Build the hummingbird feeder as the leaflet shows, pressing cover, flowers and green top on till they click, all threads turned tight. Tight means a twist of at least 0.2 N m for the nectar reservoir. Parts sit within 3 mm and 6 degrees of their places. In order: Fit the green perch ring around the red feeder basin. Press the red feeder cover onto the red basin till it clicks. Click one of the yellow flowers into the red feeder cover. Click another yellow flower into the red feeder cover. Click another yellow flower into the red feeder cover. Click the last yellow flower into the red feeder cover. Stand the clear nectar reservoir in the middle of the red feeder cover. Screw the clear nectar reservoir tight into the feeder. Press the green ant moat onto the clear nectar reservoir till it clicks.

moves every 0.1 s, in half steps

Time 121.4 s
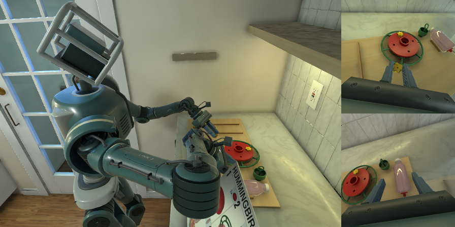C530 R555639376574567494492500400072e507576309 L551652446563564455442500418024e449644498

L560490417499516498500
L560492419500516500500
L560490419500516500500
L558492416500516500500
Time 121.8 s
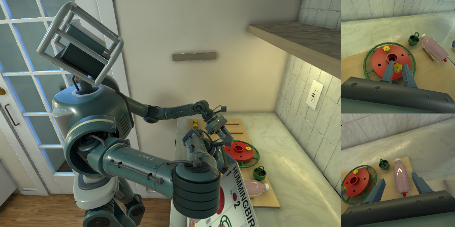C530 R555639376574567494492500400072e507576309 L564650428557563448432500426024e465638486

L560496417500516500500
L550506433500512500500
L530520460499506498500
L512524485499502498500
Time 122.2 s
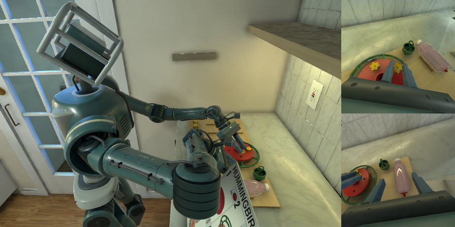C530 R555639376574567494492500400072e507576309 L573652416553563443427500432024e475629474

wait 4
L500500500
hold
hold
hold
L498506501
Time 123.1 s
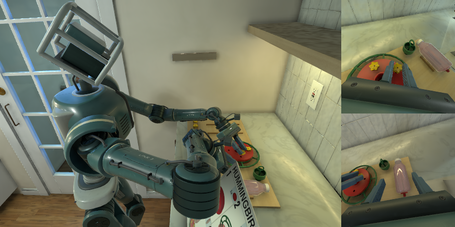C530 R555639376574567494492500400072e507576309 L573653416553563443427500432024e475629473

L498512501e495508495
L498516501e496510493
L498514499
L500512500
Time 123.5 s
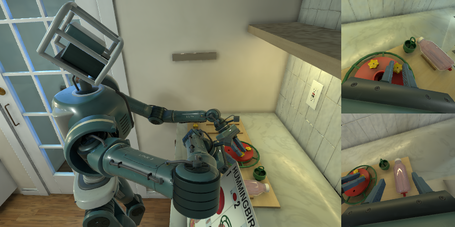C530 R555639376574567494492500400072e507576309 L573656416553563443427500432024e473631472

L500514500
L500520500501500502500
L500526500
L500532500505500504500
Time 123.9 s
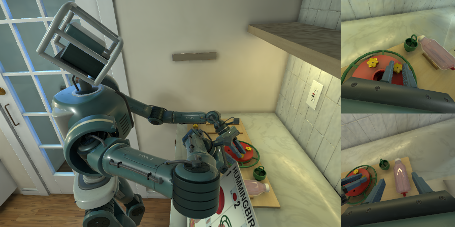C530 R554639376574567494492500400072e507576309 L573658416553563443427500432024e473632472

L500540500507500506500
L500542500
hold
L499530502502500507500
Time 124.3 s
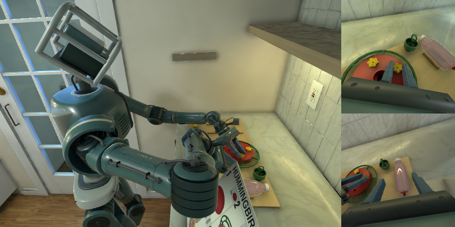C530 R554639376574567494492500400072e507576309 L573658416553563444427501432024e474631471

L499516502501500504500
R504502499 L499504502499500502500
L499494502
L500492500
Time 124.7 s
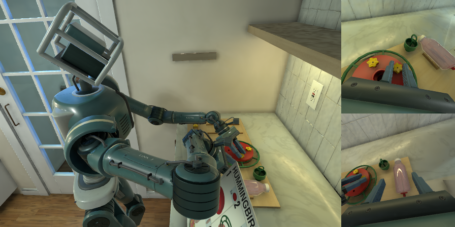C530 R555640376574567494492500400072e507576309 L573658416553563443427500432024e473632472

L500490500
hold
L500496500
hold
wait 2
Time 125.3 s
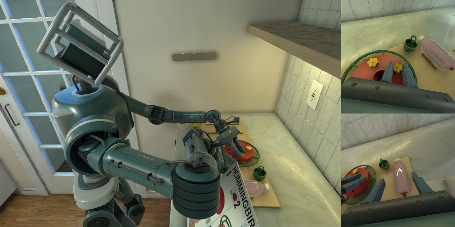C530 R555639376574567494492500400072e507576309 L573657416553563443427500432024e474631472

L500504500
L500510500
hold
L498502499
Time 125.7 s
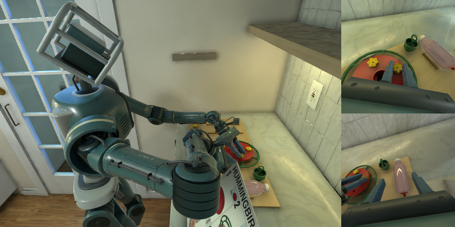C530 R555639376574567494492500400072e507576309 L573658416553563443427500432024e473631472

hold
L500502500
hold
L500502500499500502510
L500502500499500502507
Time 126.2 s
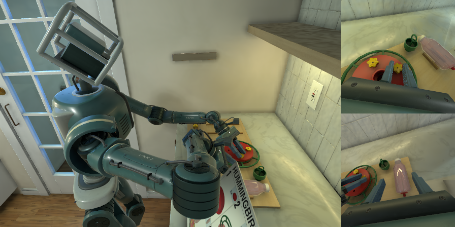C530 R555639376574567494492500400072e507576309 L573658416553563443427500432029e473632472

hold
hold
L500496500
L498484501
L493472509
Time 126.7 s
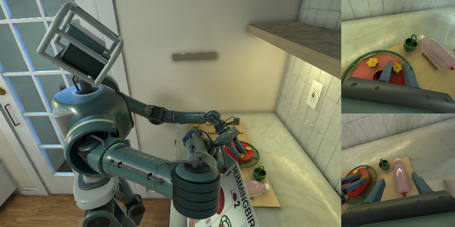C530 R555639376574567494492500400072e507576309 L573657416553563443427500432031e473631472

L481466532500494500500
L468470557500486500500e468530549
L456484577500480500500e451542557
L451498588500476500500
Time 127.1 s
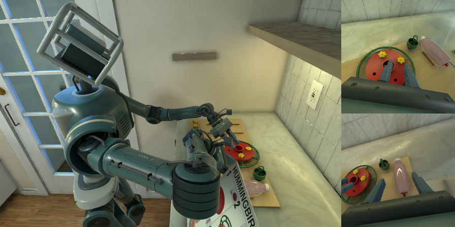C530 R555639376574567494492500400072e507576309 L566651427558563448433500425031e467637482

L450504592500476500500
L447506593500476500500
L447506593500476500500
L447508593500474500500
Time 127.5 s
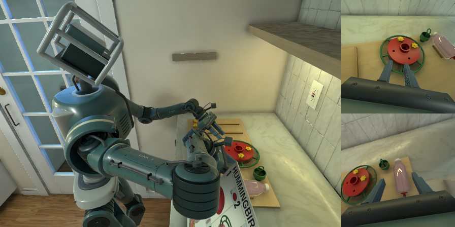C530 R555639376574567494492500400072e507576309 L554652447566563460448500414031e453644496

L448506591500474500500e429522541
L448506591500476500500e430516537
L447506593500476500500e429510539
L447506593499476502500
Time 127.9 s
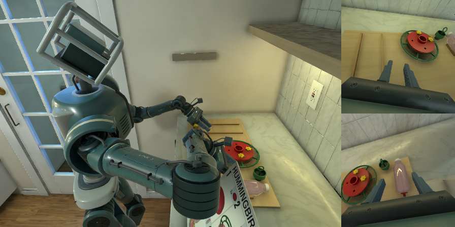C530 R555639376574567494492500400072e507576309 L543653468573563473466500406031e437647505

L447506593499476502500
L448510590500476500500
L457528573500480500500
L468544556500486500500
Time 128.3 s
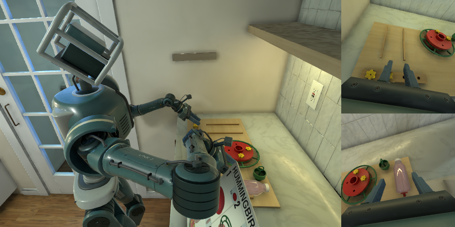C530 R554639376574567494492500400072e507576309 L532656486576563486482500402031e421647512

L483544531500492500500
L495532511
L502516501
hold
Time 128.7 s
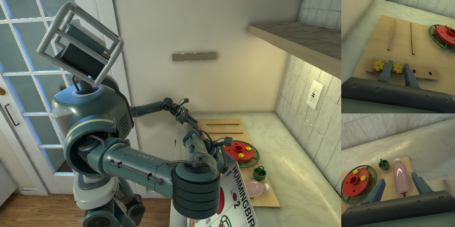C530 R555639376574567494492500400072e507576309 L530663491577563489486499401031e416648511

hold
hold
hold
L500500500500500500482
hold
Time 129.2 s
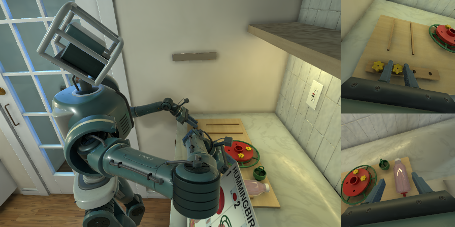C530 R555639376574567494492500400072e507576309 L530663491577563489486500401025e416648511

hold
hold
L500494500
L500484500
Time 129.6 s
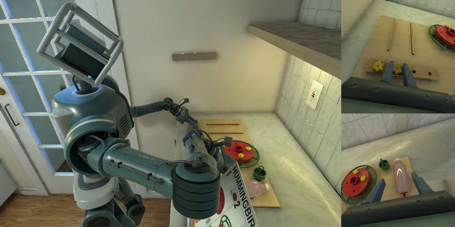C530 R555639376574567494492500400072e507576309 L530662491577563489486500401024e417648511

L509468488500502500500
L527454468500508500500
L546456446500516500500
L560474432500522500500
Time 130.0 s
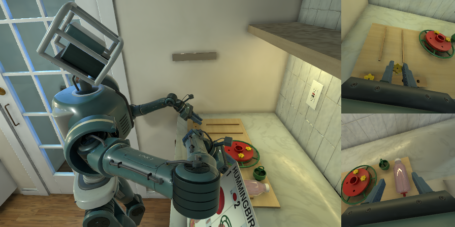C530 R555639376574567494492500400072e507576309 L537654482575563482477500403024e426647511

L569486422500524500500
L572488418500524500500
L570490418500524500500
L570490420500524500500
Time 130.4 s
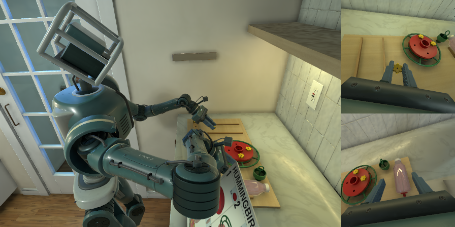C530 R555639376574567494492500400072e507576309 L553652464571564469460500408024e445644504

L570490420498524499500e578478451
L570490418499524498500e577472445
L570492420501524498500e576464444
L570492420500524500500e574456442
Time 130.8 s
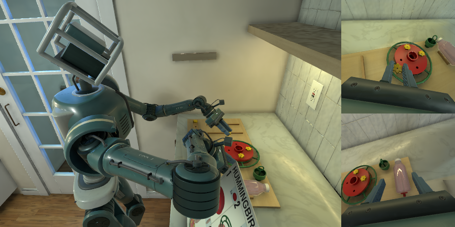C530 R555639376574567494492500400072e507576309 L568650446564563456444500417024e462637492

L555504434500520500500
L534520460500512500500
L515524483
L505512497
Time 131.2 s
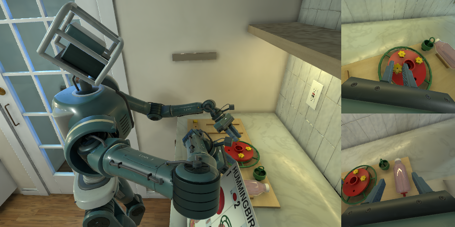C530 R555639376574567494492500400072e507576309 L575653439560563451437499422024e470632484

hold
hold
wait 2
L499508502
L499514502
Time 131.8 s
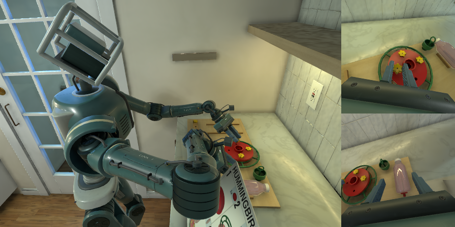C530 R555639376574567494492500400072e507576309 L575654439560563451438499422024e470632484

L499514502
L500512500
L500514500
L500516500
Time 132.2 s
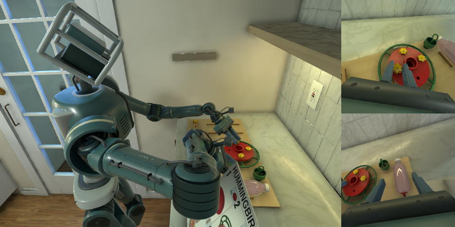C530 R555639376574567494492500400072e507576309 L575657439560563451438499422024e470633483

L500520500
L501524498501502502500
L498534499503502505500
L498544499504500507500
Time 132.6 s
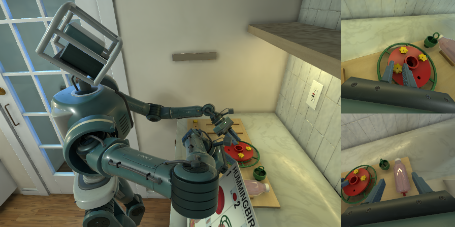C530 R554639376574567494492500400072e507576309 L575658439560563451437500422024e470633483

L498544499
L498542499
L498530499502500507500
L498516499501500504500
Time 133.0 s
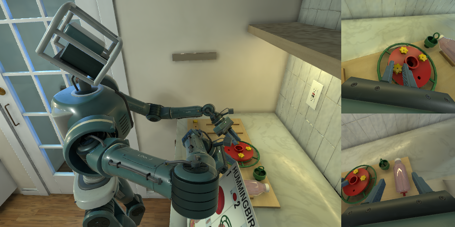C530 R554639376574567494492500400072e507576309 L575658439560563451437500422024e469633483

L498506499501500502500
L498496499499500502500
L498492499
L500490500
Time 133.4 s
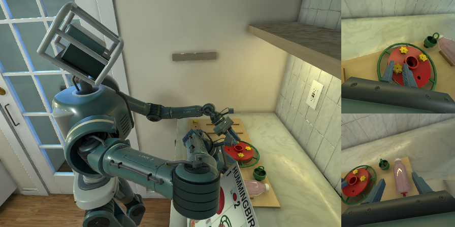C530 R555639376574567494492500400072e507576309 L575658439560564451437499422024e469633484

hold
hold
hold
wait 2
L501504498
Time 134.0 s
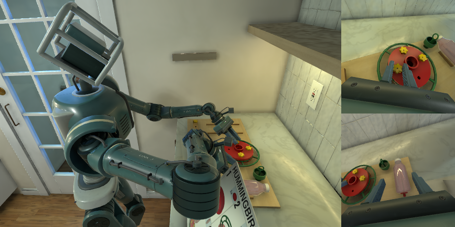C530 R555639376574567494492500400072e507576309 L575657439560563451437499422024e469633484

L501510498
hold
hold
L498502501500500500510
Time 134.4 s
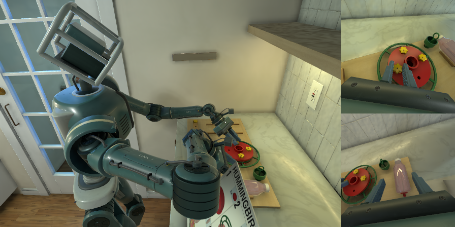C530 R555639376574567494492500400072e507576309 L575658439560563451437499422024e469633483

L498502501500500500507
hold
hold
L500498500
L499486502
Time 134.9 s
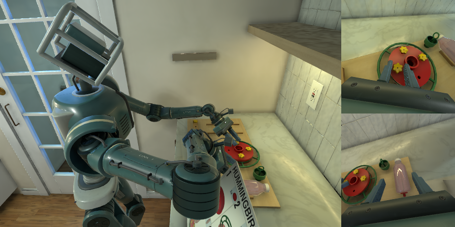C530 R555639376574567494492500400072e507576309 L574658439560563451437499422031e469634484

L493470509500498500500
L477464531500490500500e480512526
L461470558500480500500e460526541
L450486577500474500500e443534551
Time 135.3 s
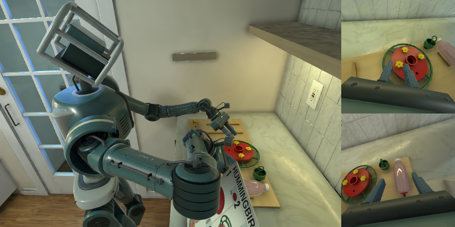C530 R555639376574567494492500400072e507576309 L571652444563563454441499419031e465636489

L443500588500470500500
L440506591500466500500
L438506591500466500500
L440506591500468500500
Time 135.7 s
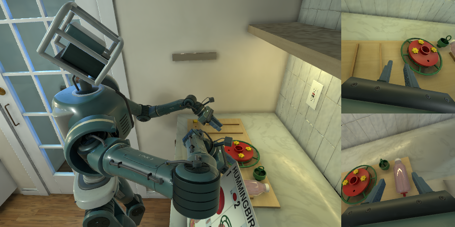C530 R555639376574567494492500400072e507576309 L557652465573563473465500406031e449643500

L439508593499468502500
L438508591499466502500
L438506591500466500500
L437508593500466500500e428512520
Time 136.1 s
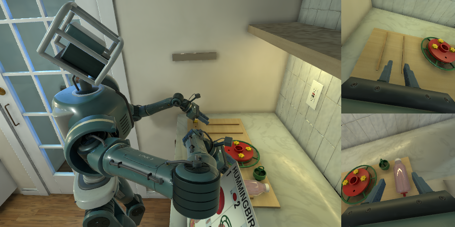C530 R555639376574567494492500400072e507576309 L543653485577563492490499401031e433646508

L440512591500468500500e432510514
L448528575500474500500
L459544557502478501500
L479544532
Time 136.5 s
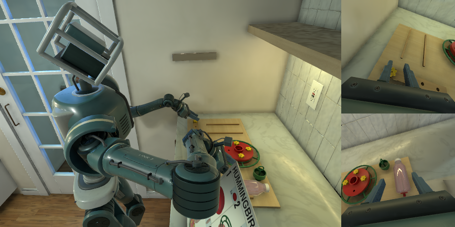C530 R555639376574567494492500400072e507576309 L531659502577563508510500401031e419649510

L495532511500496500500
hold
L501506498
hold
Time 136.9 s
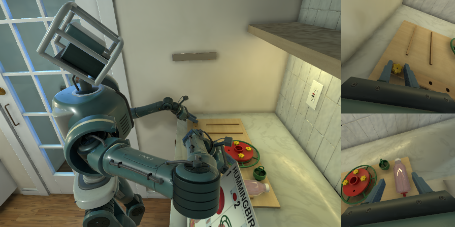C530 R555639376574567494492500400072e507576309 L531663503577563509512500401031e417650509

hold
hold
L500500500500500500482
hold
hold
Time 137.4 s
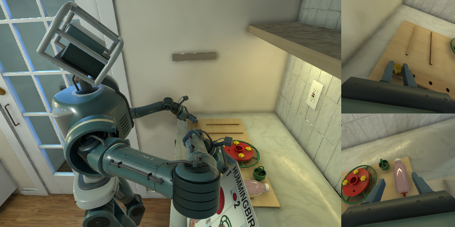C530 R555639376574567494492500400072e507576309 L531663503577563509512500401024e417650509

hold
L500494500
L500482500
L506468487500504500500
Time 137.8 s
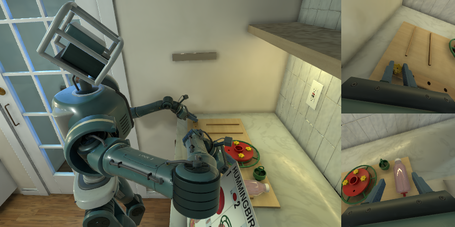C530 R555639376574567494492500400072e507576309 L531661503577563509512500401024e417649509

L517456461500512500500
L528458435500520500500
L538474415500526500500
L544486402500528500500
